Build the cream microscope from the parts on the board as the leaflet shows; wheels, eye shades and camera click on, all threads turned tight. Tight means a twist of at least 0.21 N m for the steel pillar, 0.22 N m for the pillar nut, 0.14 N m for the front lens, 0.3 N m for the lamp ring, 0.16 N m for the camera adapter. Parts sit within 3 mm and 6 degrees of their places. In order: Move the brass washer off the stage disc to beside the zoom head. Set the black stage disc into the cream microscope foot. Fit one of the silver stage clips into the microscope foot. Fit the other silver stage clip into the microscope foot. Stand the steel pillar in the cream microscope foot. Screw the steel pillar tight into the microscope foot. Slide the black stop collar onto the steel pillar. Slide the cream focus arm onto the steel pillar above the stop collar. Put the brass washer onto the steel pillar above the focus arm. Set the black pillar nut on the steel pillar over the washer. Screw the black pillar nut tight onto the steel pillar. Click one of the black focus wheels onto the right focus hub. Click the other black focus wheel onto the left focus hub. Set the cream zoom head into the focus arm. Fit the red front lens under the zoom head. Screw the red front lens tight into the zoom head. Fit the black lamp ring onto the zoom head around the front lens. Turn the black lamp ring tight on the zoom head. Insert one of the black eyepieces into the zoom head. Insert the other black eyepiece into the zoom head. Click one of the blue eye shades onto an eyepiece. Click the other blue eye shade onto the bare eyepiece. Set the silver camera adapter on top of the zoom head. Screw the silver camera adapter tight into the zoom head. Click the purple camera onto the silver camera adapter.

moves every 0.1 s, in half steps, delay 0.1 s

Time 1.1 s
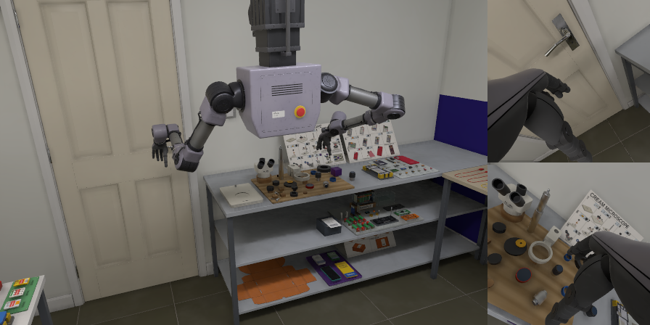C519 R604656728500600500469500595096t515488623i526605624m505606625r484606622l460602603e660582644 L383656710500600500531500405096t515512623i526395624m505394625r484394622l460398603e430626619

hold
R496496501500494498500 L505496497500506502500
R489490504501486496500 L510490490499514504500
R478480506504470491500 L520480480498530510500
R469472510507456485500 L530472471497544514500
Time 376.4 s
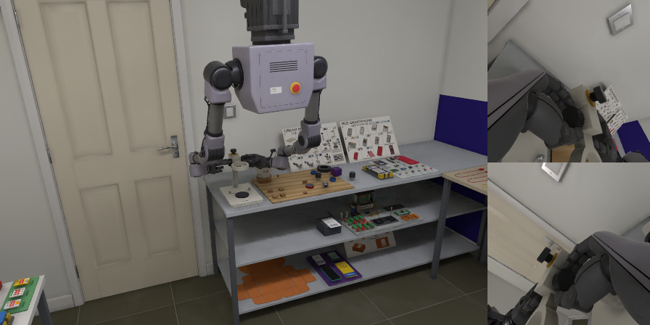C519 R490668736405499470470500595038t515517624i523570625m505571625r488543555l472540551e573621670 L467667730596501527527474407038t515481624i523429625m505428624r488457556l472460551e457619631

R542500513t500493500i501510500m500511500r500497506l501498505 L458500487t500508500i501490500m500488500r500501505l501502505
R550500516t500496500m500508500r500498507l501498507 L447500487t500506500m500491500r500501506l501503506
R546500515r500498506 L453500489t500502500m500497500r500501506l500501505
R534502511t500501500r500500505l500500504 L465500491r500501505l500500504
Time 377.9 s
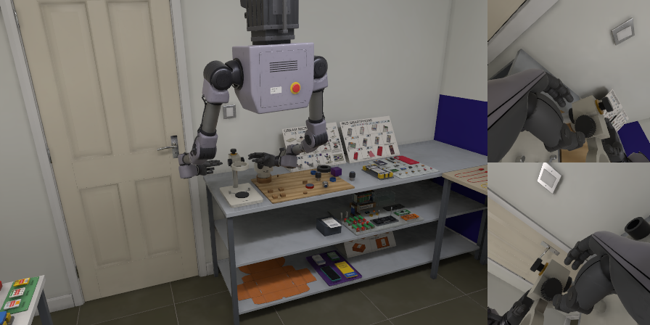C519 R502668740405499470470500595053t515513624i524581625m505581625r489540566l473538559e581621673 L455667726596501527527474407054t515488624i524419625m505418625r489460566l473462559e449617631

R520478510519488487500 L512480472500502500500
R535462517531480480500 L522464449
R546446524544472474500 L530448433502500498500
R550440526549468471500 L536440422
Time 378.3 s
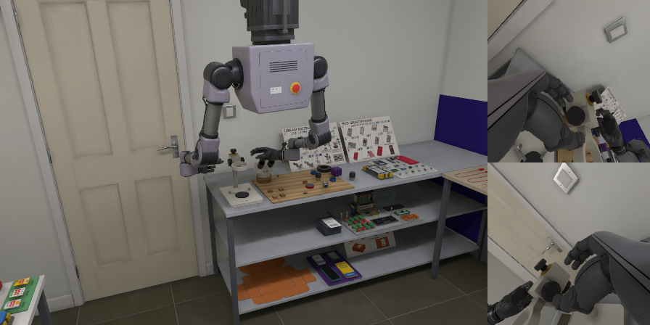C519 R510660743411520458455484588053t515513624i524581625m505581625r489540566l473538559e589619676 L459659716596501527526474407054t515488624i524419625m505418625r489460566l473462559e454621614

R548438526549468469500 L539436420
R546438524549468469500 L535438419
R547440522549468471500 L533442425
R548438524549466469500 L526454442
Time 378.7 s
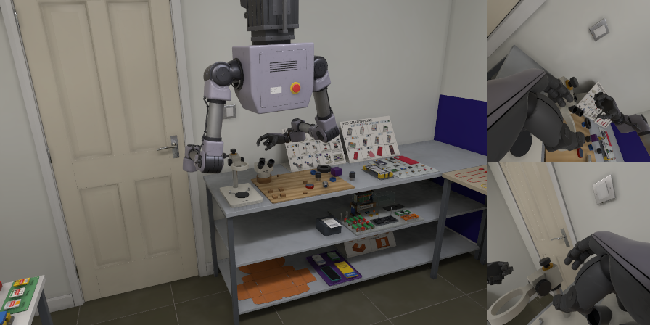C519 R521648749432556454430468564053t515513624i524581625m505581625r489540566l473538559e599615682 L467646699596501527526475407054t515488624i524419625m505418625r489460566l473462559e460619590

R547440522547468469500 L517472465
R547440522549468471500 L507486485
R547442520549466471500
R547442520549466469500
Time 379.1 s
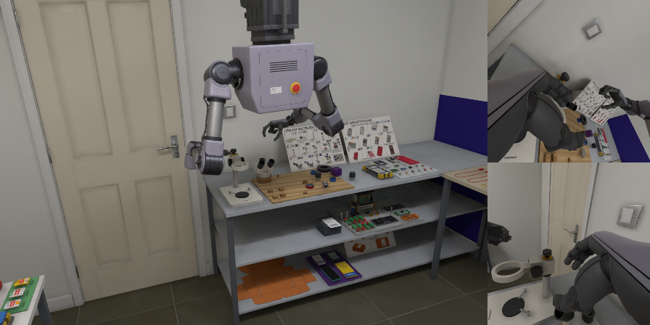C519 R533636754458585467411468532053t515513624i524581625m505581625r489540566l473538559e606609690 L469642694596500527526475407054t515488624i524419625m505418625r489460566l473462559e460618584

R545442517549468469500
R548444516549468469500
R548444516549466469500
R548446516547466469500 L500500500
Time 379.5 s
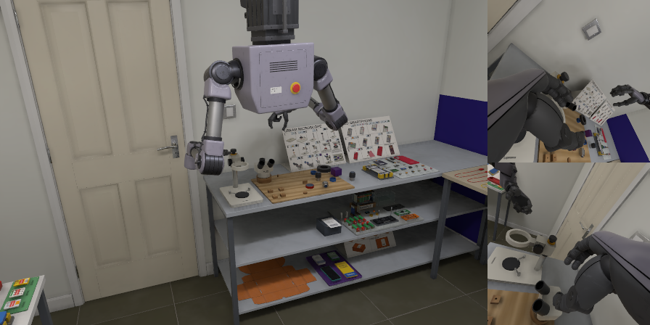C519 R544624759485599495401485499053t515513624i524581625m505581625r489540566l473538559e611603696 L469642694596500527526475407054t515488624i524419625m505418625r489460566l473462559e460618584

R548446516549468469500
R550448516549468469500
R546452515545470470500
R534464511533476476500
